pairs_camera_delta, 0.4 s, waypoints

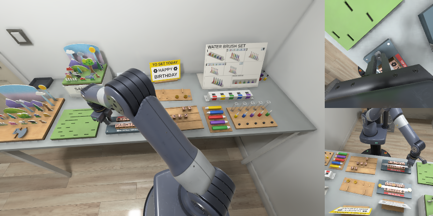R -304 74 747, 0 62 78, 30 -75 59, 16. Base. Camera 685, 0 -62 -78

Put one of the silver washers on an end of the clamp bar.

position x=-1 y=+6 z=+7 rotation rx=+0.0 ry=-0.3 rz=-0.3 grip=-16 | base forward=+0 left=+0 turn_left=+0.0
